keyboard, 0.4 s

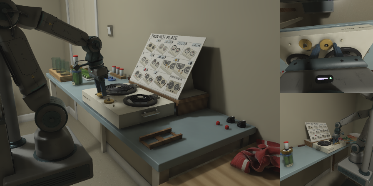R -176 318 1055, 14 99 9, -54 0 84, 45. Base. Camera 412, 0 29 96, 100 0 0

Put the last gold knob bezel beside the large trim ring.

> f9 x10
